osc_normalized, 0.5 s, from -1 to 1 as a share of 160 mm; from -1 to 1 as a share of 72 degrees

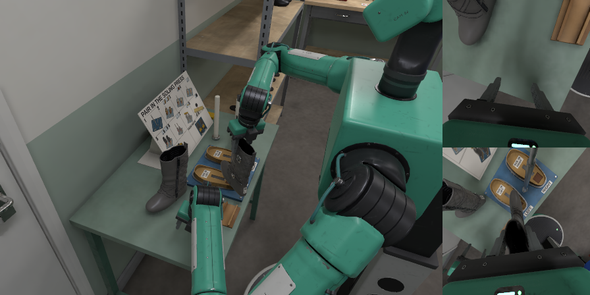R 405 -120 256, 15 -9 -98, -68 -73 -3, 40. L 477 135 76, 30 -8 -95, -95 -5 -30, 67. Base. Camera 198 667 906, 26 -73 -63, -93 -36 4

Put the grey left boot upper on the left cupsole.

[0.241, -0.136, 0.023, -0.002, 0.003, 0.292, 0.36, -0.001, -0.002, 0.001, 0.000, 0.000, 0.000, -0.22, 0.000, 0.000, 0.000]
